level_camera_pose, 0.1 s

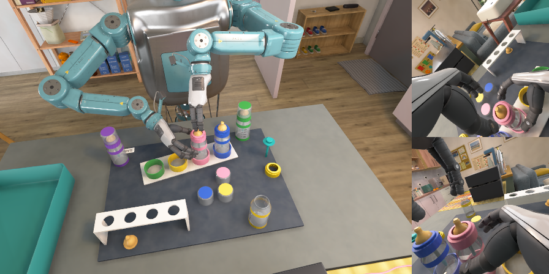R -74 629 576, 86 51 6, 7 0 -100, 77, tips 15 1 125, 22 92 126, 4 93 125. L -50 524 583, 1 100 0, 1 0 100, 63, tips 15 -8 125, 21 -86 126, 4 -86 125. Base. Camera 734, -3 72 69, 100 5 0
R482657394586551506507500400077t500500500i500500500m500500500 L488631396501600500501500600063t500500500i500500500m500500500 B500500500

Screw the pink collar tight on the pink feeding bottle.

R487661395593536506507500400077t500499500m500499500 L486633395500600500500500600063t500501500m500499500
